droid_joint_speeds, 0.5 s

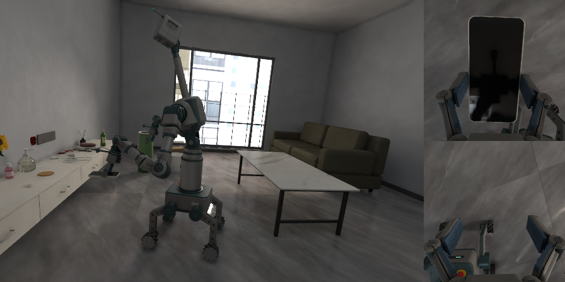R joints 44 49 -34 134 45 -104 54, 455 -241 211, 32 -1 -95, 0 -100 1, 96. L joints 10 29 4 127 22 -99 29, 438 362 123, 33 11 -94, 30 -96 0, 78. Torso joints 137. Base. Camera -355 1488 591, 15 -97 -17, -98 -16 8

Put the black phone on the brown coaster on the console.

[0.00, 0.00, 0.00, 0.01, 0.00, 0.00, 0.00, 0.00, -0.01, 0.00, 0.00, 0.01, 0.00, 0.00, 0.00, 0.28, 0.000, 0.312, -0.105, 0.172]
